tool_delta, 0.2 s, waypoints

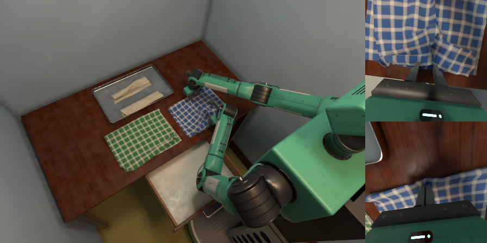R 156 1182 837, -2 100 3, 83 0 56, 2. L 284 1161 665, -17 95 27, 83 -1 56, 37. Base. Camera 1996, 8 87 49, 100 -9 0

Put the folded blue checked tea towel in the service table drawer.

R499500503500500500498 L500500501500500500500
